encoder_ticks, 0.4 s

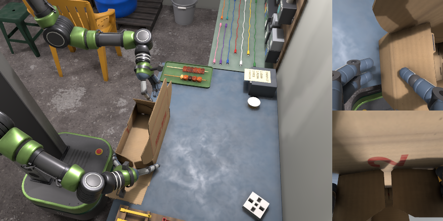R joints 12 9 62 68 -51 150, 553 -131 803, 0 77 -64, -100 -1 -1, 126, tips 0 -86 140, 12 79 143, -12 84 141. L joints 10 6 83 66 -90 62, 561 140 881, 36 -41 -84, -19 -91 36, 40, tips 0 27 146, 12 -30 147, -12 -30 146. Torso joints 713. Base. Camera 797 -524 1684, -16 59 -79, 97 22 -4
2181,2154,2752,2819,1473,3754,126,0,-86,140,12,79,143,-12,84,141,2164,2115,2995,2797,1024,2758,40,0,27,146,12,-30,147,-12,-30,146,713,0,0,2048

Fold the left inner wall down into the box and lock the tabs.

2180,2154,2751,2820,1475,3752,126,0,-84,140,12,80,142,-12,81,143,2129,2118,2952,2828,1054,2735,45,0,32,146,12,-30,147,-12,-30,147,714,0,0,2048
